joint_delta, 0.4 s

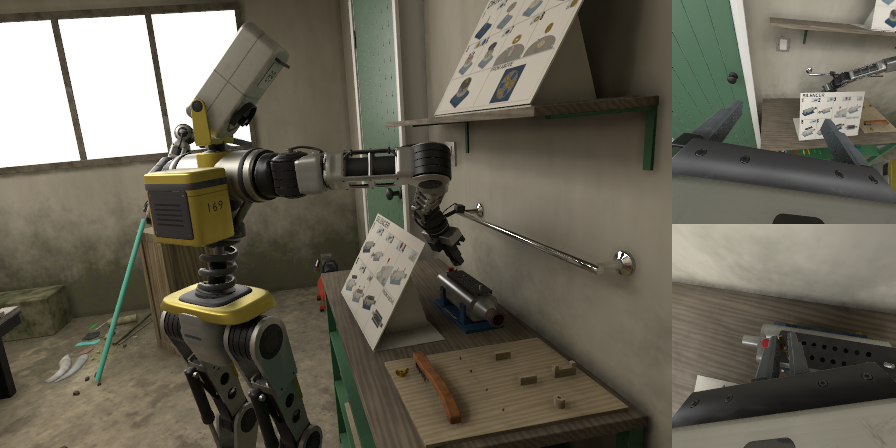R joints 96 73 -124 101 -130 49 77, 483 -452 148, 47 -25 -84, -46 -89 0, 13. L joints 35 52 19 117 -73 85 -23, 403 257 519, 51 -80 -30, -86 -49 -14, 110. Torso joints 469. Base. Camera -710 -820 552, 82 53 -21, 53 -84 -9

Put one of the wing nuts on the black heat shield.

R494498500499494496506487 B500500500
